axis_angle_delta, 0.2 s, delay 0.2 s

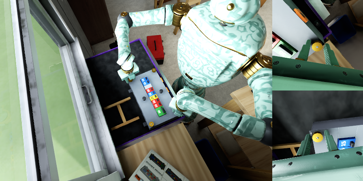R 476 -202 92, 0 0 -100, -98 17 0, 36. L 408 132 93, -1 1 -100, -32 95 1, 36. Base. Camera 676 194 907, -20 -35 -91, -77 63 -8

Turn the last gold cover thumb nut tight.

right position: 0.0 0.0 0.0; rotation: 0.00 -0.01 1.00 55.9
left position: 0.0 0.1 0.0; rotation: 0.02 0.00 1.00 55.8
base: 0.0 0.0 0.0
